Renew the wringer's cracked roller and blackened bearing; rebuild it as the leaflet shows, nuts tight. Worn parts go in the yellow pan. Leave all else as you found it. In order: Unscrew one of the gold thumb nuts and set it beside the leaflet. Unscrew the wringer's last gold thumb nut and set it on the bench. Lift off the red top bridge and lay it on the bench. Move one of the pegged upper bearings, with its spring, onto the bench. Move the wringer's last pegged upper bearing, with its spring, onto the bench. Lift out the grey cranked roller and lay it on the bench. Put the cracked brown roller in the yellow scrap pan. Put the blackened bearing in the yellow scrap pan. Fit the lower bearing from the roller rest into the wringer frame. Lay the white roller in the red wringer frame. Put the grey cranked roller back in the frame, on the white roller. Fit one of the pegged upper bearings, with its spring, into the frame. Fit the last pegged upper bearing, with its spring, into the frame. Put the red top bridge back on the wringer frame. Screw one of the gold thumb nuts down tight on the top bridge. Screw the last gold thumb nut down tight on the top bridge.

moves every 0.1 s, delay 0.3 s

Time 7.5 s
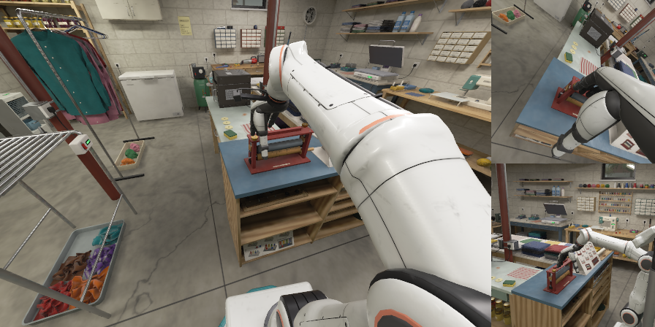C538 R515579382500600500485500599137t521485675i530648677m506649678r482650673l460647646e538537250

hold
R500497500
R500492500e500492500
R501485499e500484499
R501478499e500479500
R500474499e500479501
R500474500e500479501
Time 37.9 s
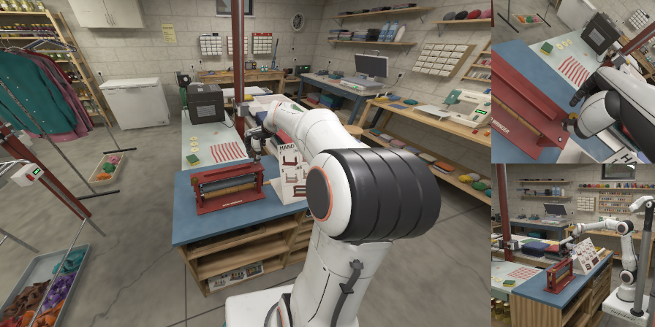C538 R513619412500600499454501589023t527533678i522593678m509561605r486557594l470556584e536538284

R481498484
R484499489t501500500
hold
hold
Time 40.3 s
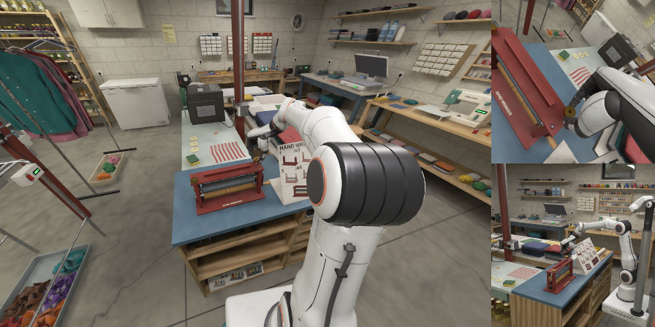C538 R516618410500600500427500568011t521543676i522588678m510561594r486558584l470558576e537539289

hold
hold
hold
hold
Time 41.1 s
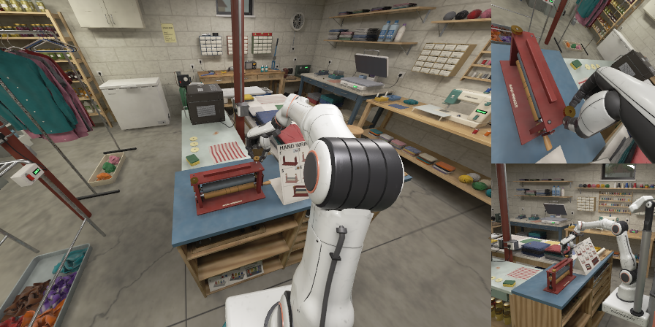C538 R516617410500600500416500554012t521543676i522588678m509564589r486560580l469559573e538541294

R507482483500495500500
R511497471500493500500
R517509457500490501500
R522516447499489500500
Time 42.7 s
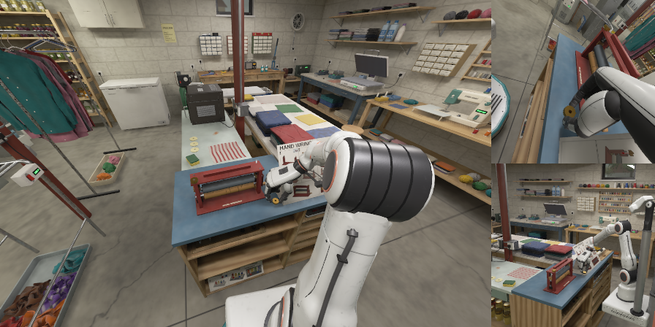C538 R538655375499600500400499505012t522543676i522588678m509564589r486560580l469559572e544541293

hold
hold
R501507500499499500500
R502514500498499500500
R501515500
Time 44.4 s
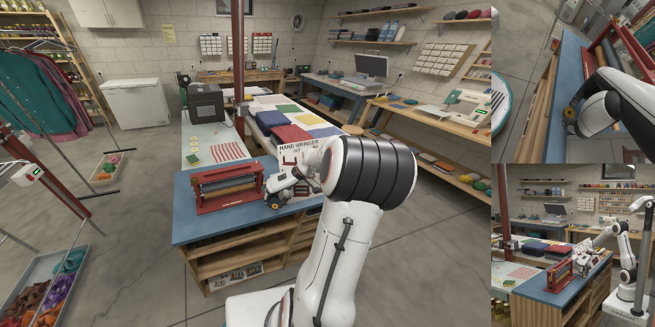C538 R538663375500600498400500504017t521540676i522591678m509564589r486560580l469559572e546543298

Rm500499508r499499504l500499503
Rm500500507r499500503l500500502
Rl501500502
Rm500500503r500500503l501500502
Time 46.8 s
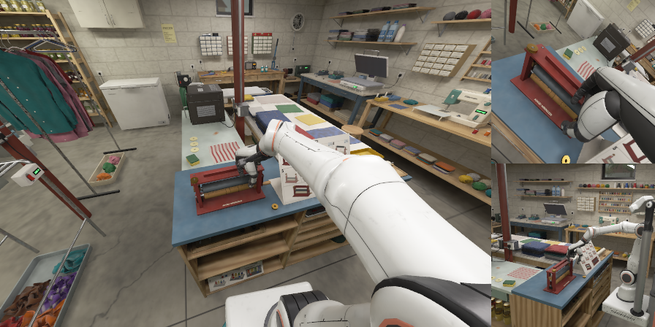C538 R502619375499600500450499587029t521532676i521601678m509562605r486557594l469556584e538537249

R471493500501514501500
R471493500501514500500
R468494500500516500500
R464495500500518500500
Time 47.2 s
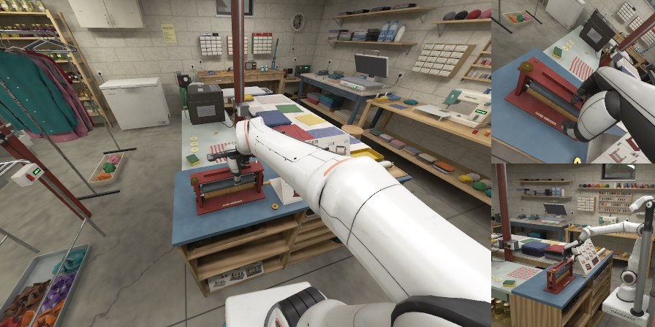C538 R489616375499600502470498595029t521532676i521601678m509562605r486557594l469556584e542537249

R462496500501519500500
R456496500501521500500
R448497500501525500500
R449498501500524500500
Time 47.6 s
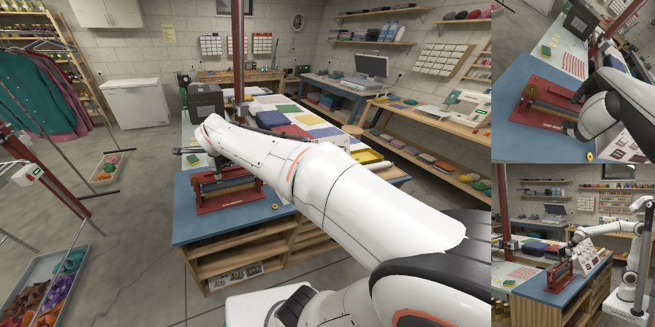C538 R474613375500600503496497600029t521532676i521601678m509562605r486557594l469556584e541536257

R458499500500520500500
R475500500500512500500
R492500499499504500500
hold
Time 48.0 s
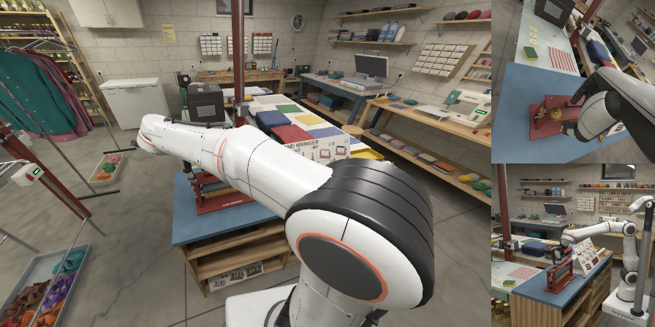C538 R453611376501600505532495595029t521532676i521601678m509562605r486557594l469556584e528536272

hold
hold
hold
hold
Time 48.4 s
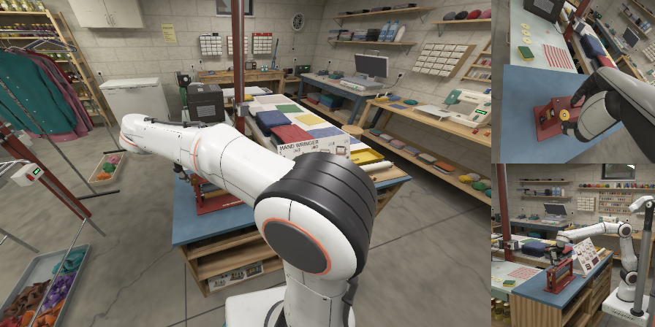C538 R449611376502600505539495592029t521532676i521601678m509562605r486557594l469556584e520538277

R502499501
hold
hold
R501509499
R501518499
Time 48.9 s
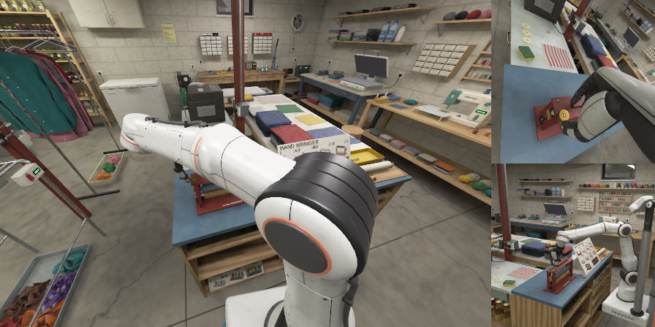C538 R449611376502600504538495592029t521532676i521601678m509562605r486557594l469556584e520538277

R501519500
R501513500
R502506499
R502501499
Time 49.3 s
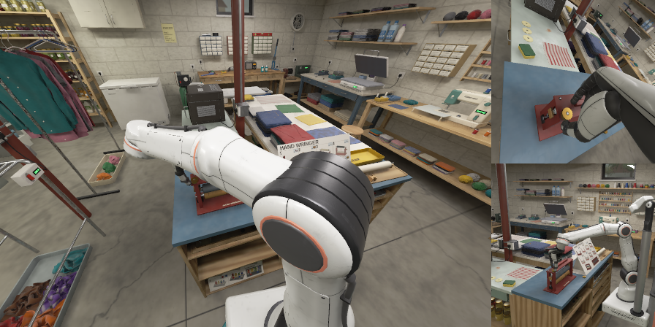C538 R449617376502600504538496592029t521532676i521601678m509562605r486557594l469556584e520538277

hold
Rt500502500i500497500
Rt500505500i500495500
Ri500495500
Rt500503500i500495500
Rt500503500i500495500
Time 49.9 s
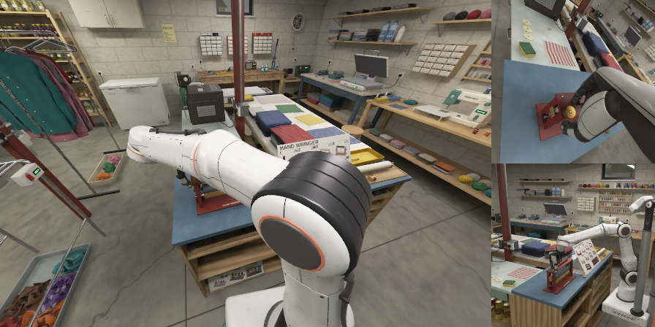C538 R449619376502600504538495592028t521532676i521600678m509562605r486557594l469556584e519538278

Ri500495500
Rt500503500i500495500
Rt500503500i500495500
Rt500503501i500497500
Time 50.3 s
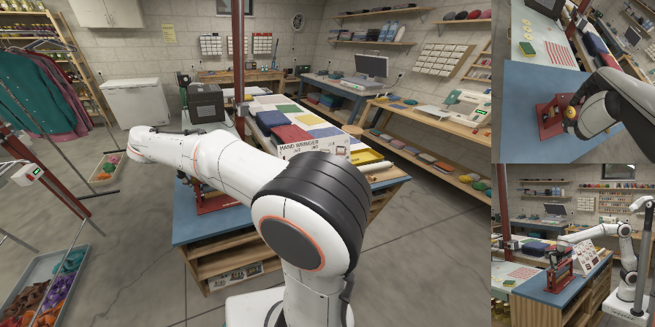C538 R449619376502600504538495592020t522537676i522594678m509562605r486557594l469556584e519538278

Rt500499500
Rt501510497i502487496m500500498r500500498l501500499
Rt502522493i504476492m500500495r500500496l501501496
Rt502530490i505469488r500500496
Rm500500495r500500496l501501496
Rt503529491m500500496r500500496l501501497
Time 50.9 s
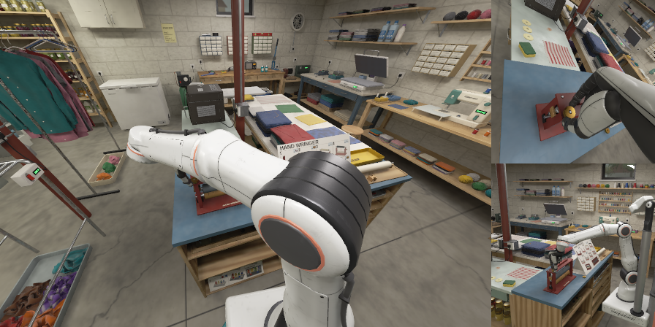C538 R449619376502600504538495592014t522541676i522589678m509562605r486557593l470556584e519538278

Ri505470489m500500496r500501496l501501497
Rm500500496r500501496l500501497
R501499500500499500500m500500496r500501496l500500497
R501499500500492500500m500500496r500501496l500501497
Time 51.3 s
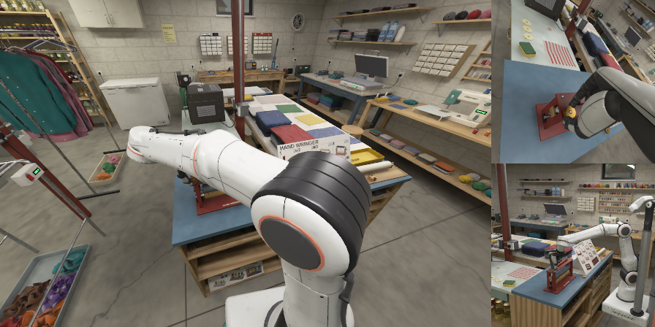C538 R449619376502600504538495592012t522542676i522588678m509562598r486557588l470557579e519538278

R501499499500483500500m500500496r500501496l500501497
R501499499500474501500
R501499499500467501500m500501497r499502498
R502499499501467501500
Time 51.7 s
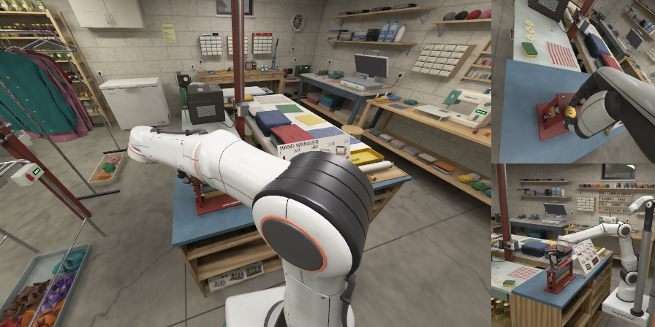C538 R449619376502600504533495594011t522542676i522587678m509562593r486559583l470558575e521538277

R501499499500468502500
R501499499500472502500
R501499499500477502500
R501498499500485501500
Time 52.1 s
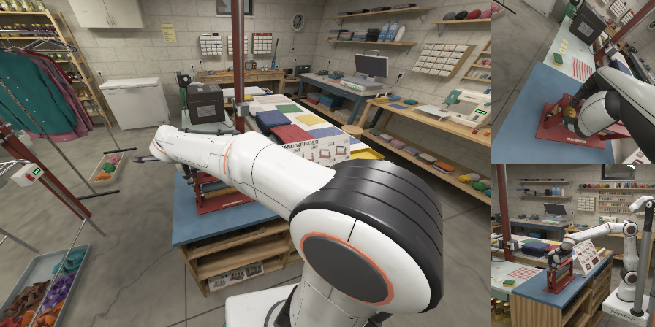C538 R449619376501600504488496599012t523543676i522587678m510563589r486560580l469559573e529536271

R501498500500494501500
hold
hold
R501499499
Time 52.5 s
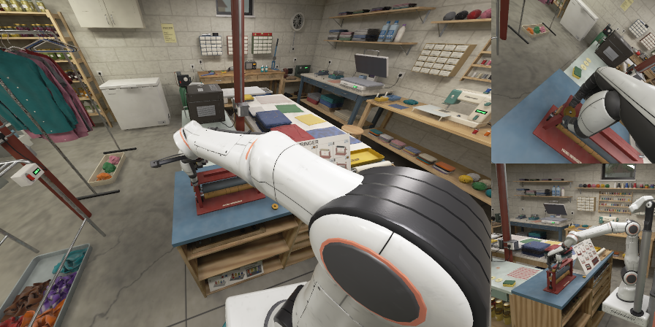C538 R449619376500600504455497589011t523543676i522587678m510563589r486560580l469559573e533536268

Rt500527491i505472489m500501500r500501499l500500499
Rt500513497i502486496
Rt500499500i499500500m500499500r500499500l500500501
Ri499501500m500499500r500499500l500500501
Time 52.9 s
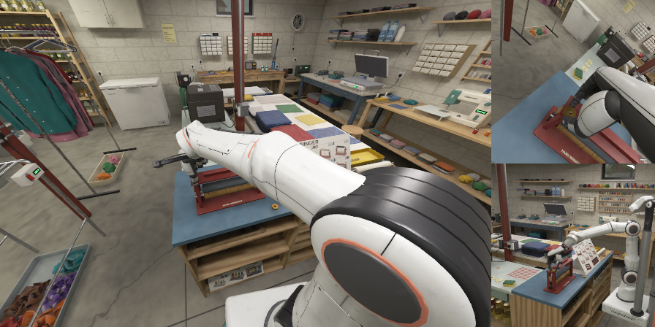C538 R449619376499600504454496589012t523543676i522587678m510563589r486560580l469559573e533536268

Rt500499500i500501500
Rt500499500i500501500l501500500
Rt500498500i500502500
Rt501497499i500502499
Rt500499500m500500501r500500501l501500501
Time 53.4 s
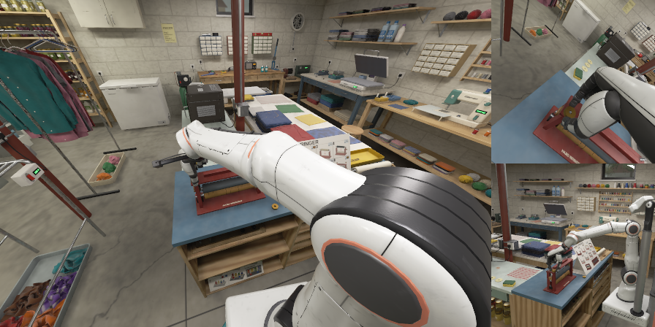C538 R449619376499600504454496589016t523540676i522590679m510563589r486560580l468559573e533536268

Ri500502500m500499507r500499502l500500504
Rt499501500m500499506r500498509l501497507
R509499498499500500500t499501500m499499510r500498506l502495506
R521498496497500499500r500499504l501498506
R509498489497500498500m499501506r500500503l501499503
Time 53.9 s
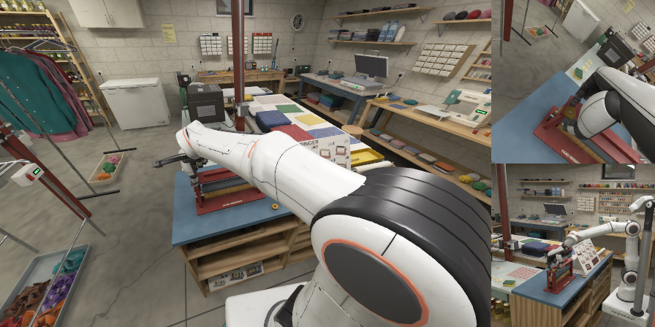C538 R449619376499600504454496589018t523538676i522593678m510562591r486560581l469559574e533536268

R481499478m500500503r500500503l500500502
R469500488i501493499m500500503r500500503l500500502
R476501512i502486498m500500502r500500503
R499500531m500501502
